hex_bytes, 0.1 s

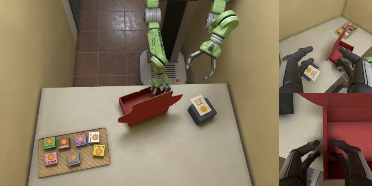R 187 1230 587, 14 93 -34, -92 0 -39, 30, tips 18 -23 146, 18 23 147, -18 23 147, -18 -23 147. L 311 899 549, -43 64 -64, -83 0 56, 68, tips 18 42 147, 18 -42 147, -18 -42 147, -18 42 147. Base. Camera 1288, 4 90 43, 100 -5 0

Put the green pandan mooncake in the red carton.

833812759800800800C2A800800800800800800800800800800800800800800800800800800752800800800800800800800800800800800800800800800
